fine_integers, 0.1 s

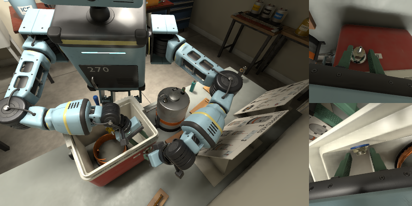R 388 148 902, 12 55 -83, 42 -78 -46, 45. L 451 183 902, -36 -41 -84, 49 -85 21, 37. Base. Camera 703 146 1542, -64 9 -76, 7 100 6
38801,14750,90245,-25280,-5117,-3175,4467,45055,18313,90240,26607,6285,-6541,3703,0,0,0

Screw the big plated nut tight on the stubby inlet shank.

38817,14738,90192,-26578,-5861,-3944,4467,45156,18297,90273,29221,8181,-8640,3703,-22,5,2
